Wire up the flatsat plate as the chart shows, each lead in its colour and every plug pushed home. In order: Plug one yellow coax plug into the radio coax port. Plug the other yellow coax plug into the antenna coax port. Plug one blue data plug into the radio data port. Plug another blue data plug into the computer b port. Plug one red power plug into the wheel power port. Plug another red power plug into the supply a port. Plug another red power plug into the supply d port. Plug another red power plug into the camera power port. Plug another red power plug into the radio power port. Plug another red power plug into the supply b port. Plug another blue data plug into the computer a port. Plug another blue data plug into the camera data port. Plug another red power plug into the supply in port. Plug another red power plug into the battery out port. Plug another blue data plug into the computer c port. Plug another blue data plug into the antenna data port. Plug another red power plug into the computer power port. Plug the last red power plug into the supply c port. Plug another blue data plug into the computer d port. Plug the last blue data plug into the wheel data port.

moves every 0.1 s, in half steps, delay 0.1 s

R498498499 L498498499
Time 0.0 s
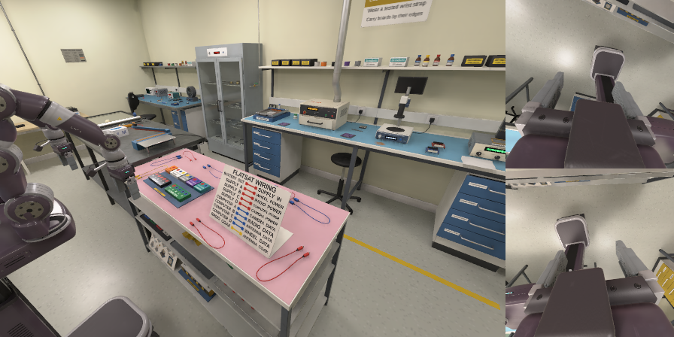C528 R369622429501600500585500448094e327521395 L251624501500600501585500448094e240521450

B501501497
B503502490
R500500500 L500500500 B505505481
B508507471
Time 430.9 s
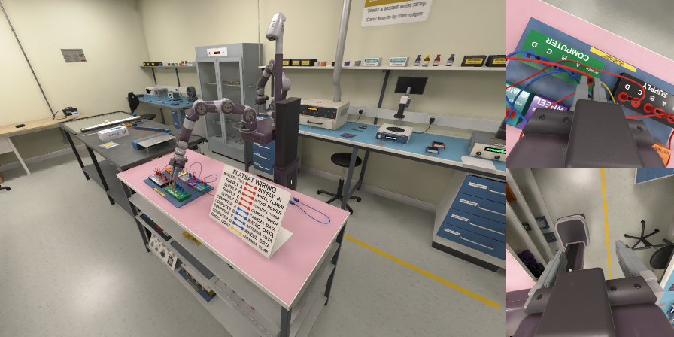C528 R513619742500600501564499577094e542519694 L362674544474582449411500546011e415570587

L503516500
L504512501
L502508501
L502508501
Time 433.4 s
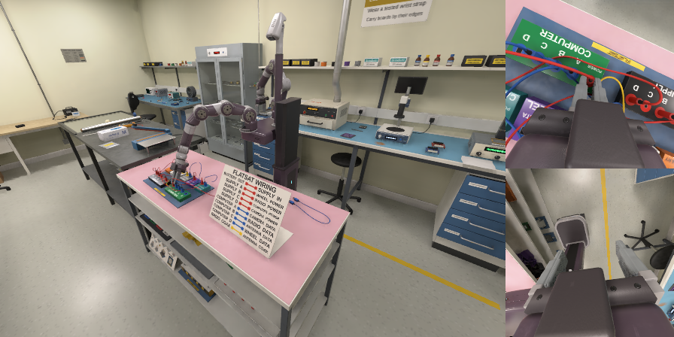C528 R513619742500600501564499577094e542519694 L362682544473581449411500546025e414577587

hold
L503498502
L505490506
L509478512
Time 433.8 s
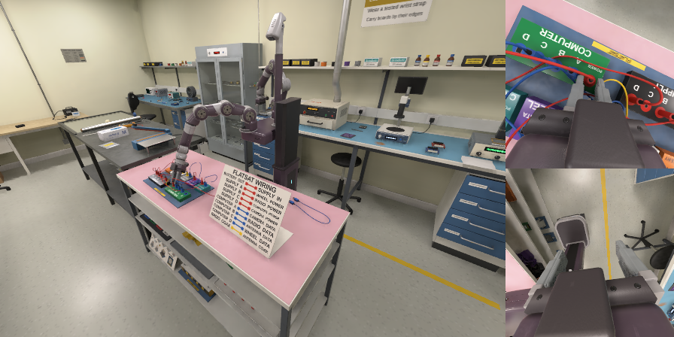C528 R513619742500600501564499577094e542519694 L362681544473582449411500546024e414577586

L513458523
L520446533
L523440538
L525438540500498500500
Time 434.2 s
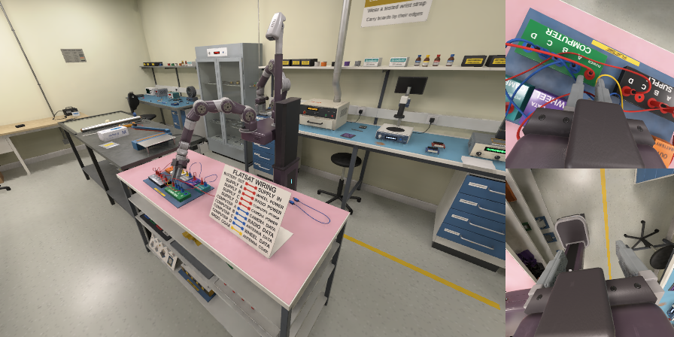C528 R513619742500600501564499577094e542519694 L365674548473582449411500546024e416569589

L527440534500492500500
L530446523502484504527
L539460505503466512500
L550472488505446519500
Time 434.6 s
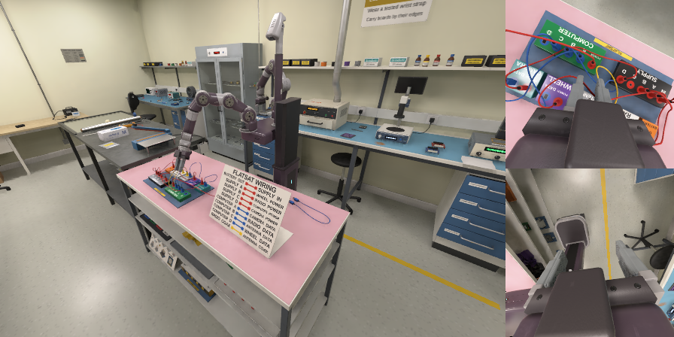C528 R513619742500600501564499577094e542519694 L370662555474582449409498541026e419556594

L557480476506434525500
L559482470504428528500
L560486468501424531500
L561488466498424532500
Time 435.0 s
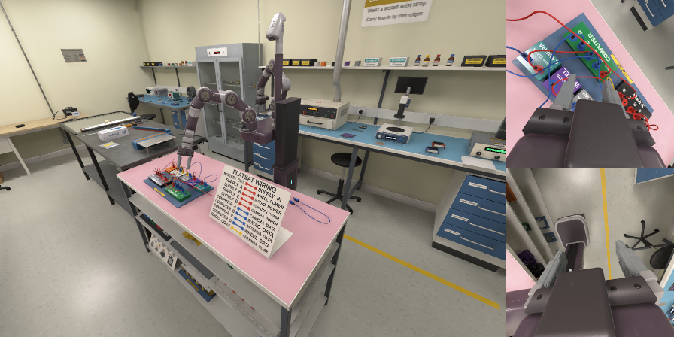C528 R513619742500600501564499577094e542519694 L381658551484581443402480498051e423552594

L561492466496424532500
L563494468493424532500
L563496468491424531500
L563496468488424531500
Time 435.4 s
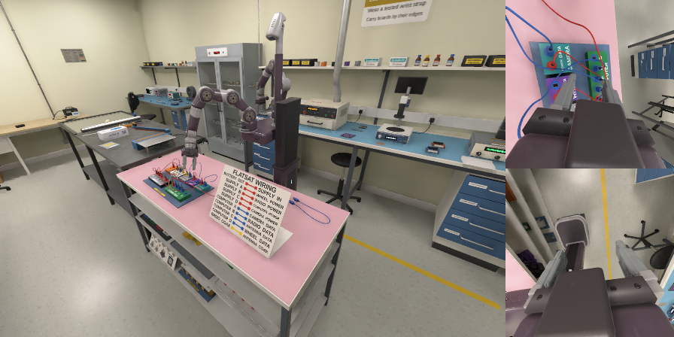C528 R513619742500600501564499577094e542519694 L393656544499578437425457449051e425551591

L563496468486424535500
L562494469483426535500
L562496469480426533500
L560496471477424533500
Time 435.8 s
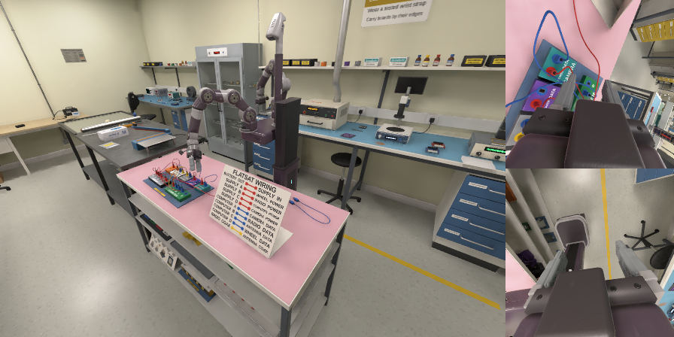C528 R513619742500600501564499577094e542519694 L406656536516574435475439425051e427553588

L562496472474424533500
L562496472473426532500
L562496472470426532500
L560496471467426530500
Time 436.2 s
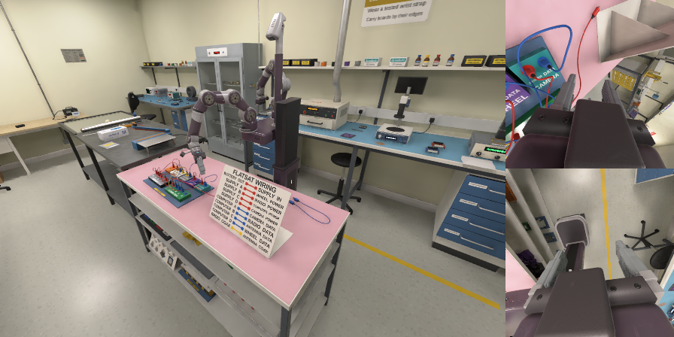C528 R513619742500600501564499577094e542519694 L419655530534569437532428439051e429556583

L561496474464426530500
L560496475462426529500
L557500476458428528500
L556508477458428525500
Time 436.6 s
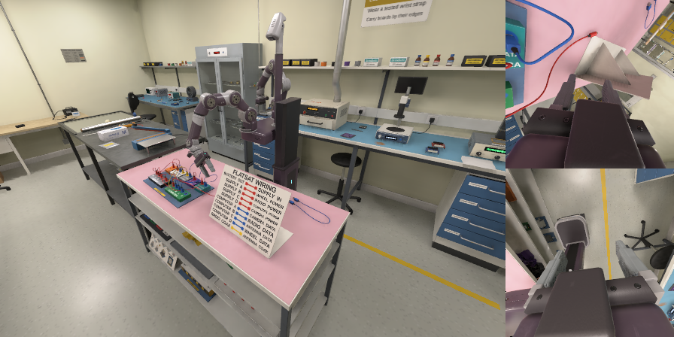C528 R513619742500600501564499577094e542519694 L431655524552564444571431487051e431559576

L553520480456428524500
L549530482454430520500
L545538484453432519500
L541540486451432518500
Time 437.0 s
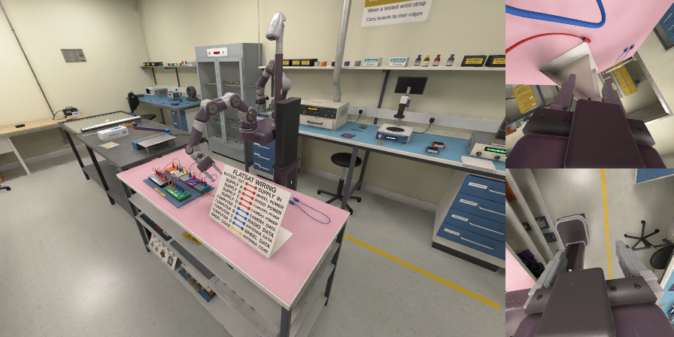C528 R513619742500600501564500577094e542519694 L442659519568560457573450547051e432568568

L541540486449432517500
L543540487451436515500
L539544489456446511500
L533544490465458509500
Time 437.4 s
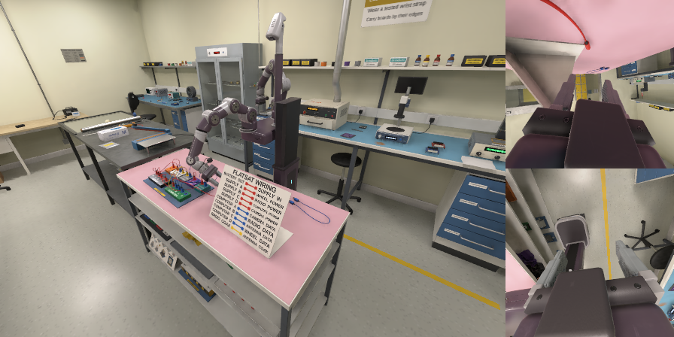C528 R513619742500600501564500577094e542519694 L451669515578556474542483589051e435582561

L525538494481476505500
L517530498492492501500
L510518500
L504508501
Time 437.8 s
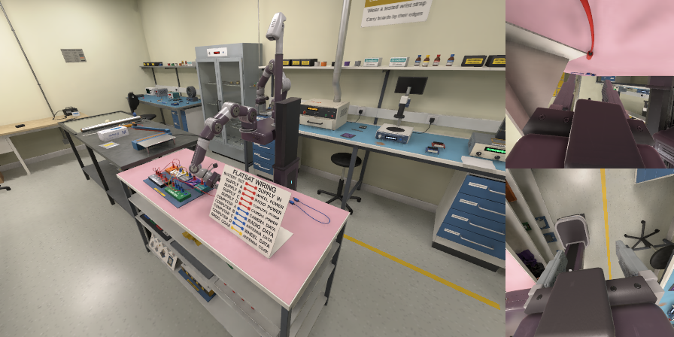C528 R513619741500600501564499577094e542519694 L457677513581556482522500598051e438592557

hold
hold
hold
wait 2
L500498503
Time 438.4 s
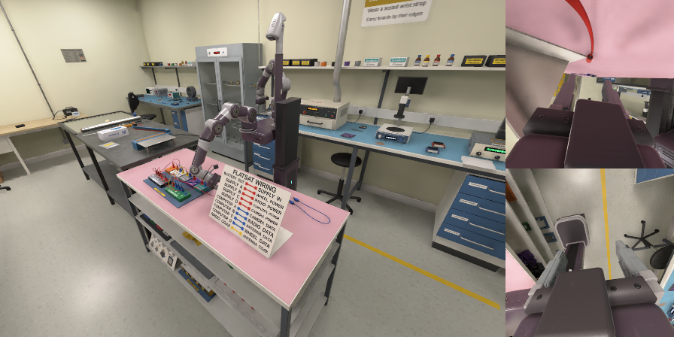C528 R513619742500600501564499577094e542519694 L457678513581555481523500597051e438593557

hold
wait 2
L508508499500500503473
L516516495500502503500
L525526491500504503500
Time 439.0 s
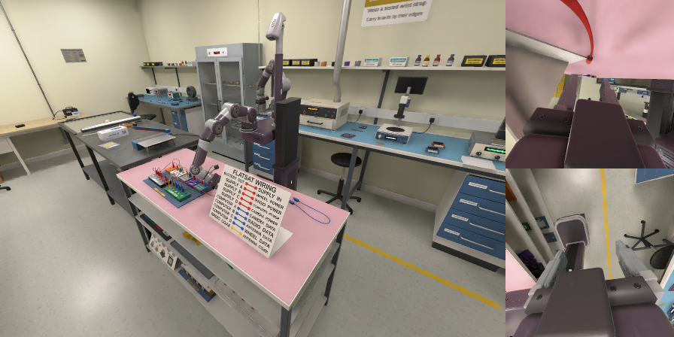C528 R513619742500600501564499577094e542519694 L458680513580556481523500597028e438593557

L529534489500504503500
L525536491
L515532497500502503500
L507526500
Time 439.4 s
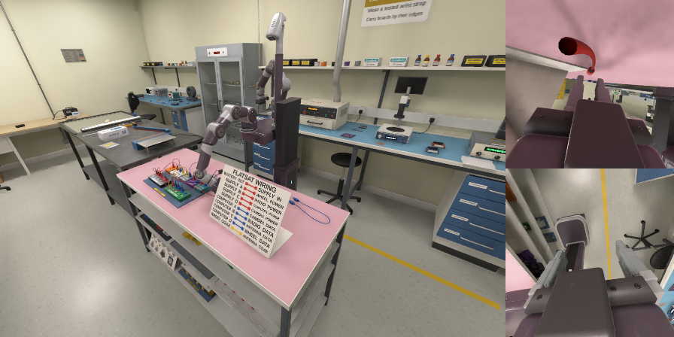C528 R513619741500600501564499577094e542519694 L463687511579557480525500597024e441598555

L504518501
L502512501
L502506501
hold
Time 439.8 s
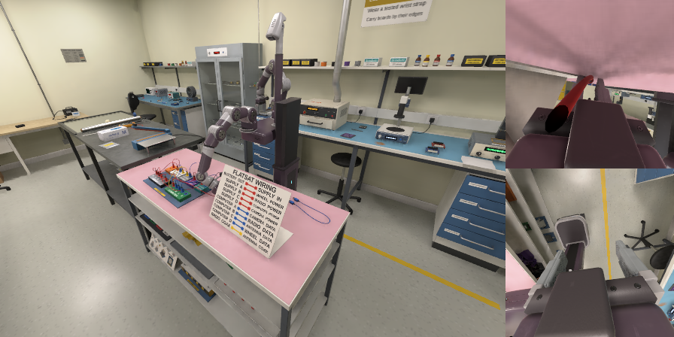C528 R513619742500600501564499577094e542519694 L464690511579558479525500597024e442601555

hold
hold
L503502500
L503498500500500500476
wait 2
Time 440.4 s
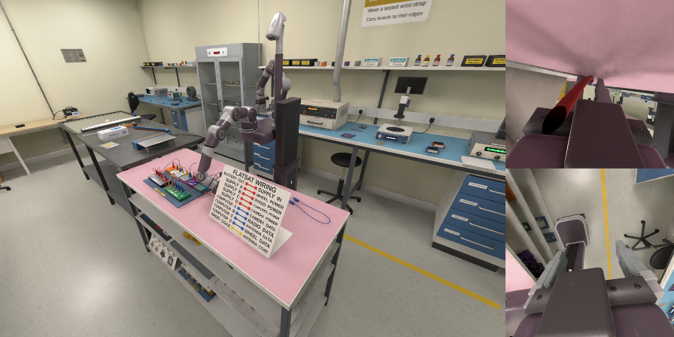C528 R513619742500600501564499577094e542519694 L464690511579557479526500597023e442602555

hold
L502496501
L502486501
L502474501
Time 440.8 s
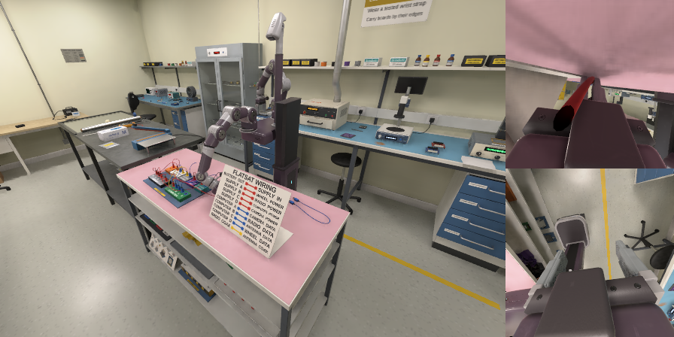C528 R513619742500600501564499577094e542519694 L464690510579558479526500597011e442601555

L498456503504504501500
L492440507511510499500
L479434511524524496500
L466436514538538494500
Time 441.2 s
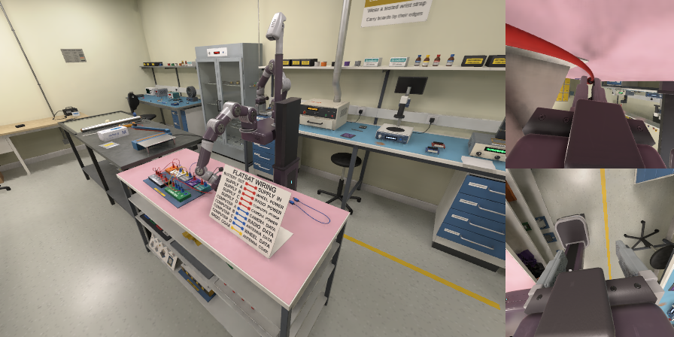C528 R513619741500600501564499577094e542519694 L462680511578559477532495595011e442592555

L454438520549550489500
L447442522554560489500
L443444524555564487500
L442444523554566489500
